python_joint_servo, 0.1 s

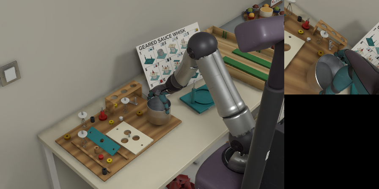R joints -1 38 -20 109 -80 -17 79, 569 -106 103, 0 0 -100, 100 -9 0, 96, tips 16 -14 121, 21 109 122, 4 108 125, -13 104 121, -28 102 103. Torso joints 719. Base. Camera -365 906 1248, 57 -55 -62, -70 -71 -1
arm.servo_j([-0.010, 0.663, -0.355, 1.896, -1.399, -0.289, 1.378])
arm.gripper.move(0.096)
arm.move_thumb(0.016, -0.014, 0.121)
arm.move_index(0.021, 0.109, 0.122)
arm.move_middle(0.004, 0.108, 0.125)
arm.move_ring(-0.013, 0.104, 0.121)
arm.move_little(-0.028, 0.102, 0.103)
torso.move(0.719)
base.move(0.000, 0.000, 0.000)

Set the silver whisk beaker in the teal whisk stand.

arm.servo_j([-0.006, 0.628, -0.351, 1.895, -1.522, -0.278, 1.493])
arm.gripper.move(0.093)
arm.move_thumb(0.015, 0.000, 0.124)
arm.move_index(0.021, 0.100, 0.125)
arm.move_middle(0.004, 0.100, 0.126)
arm.move_ring(-0.012, 0.100, 0.122)
arm.move_little(-0.028, 0.102, 0.104)
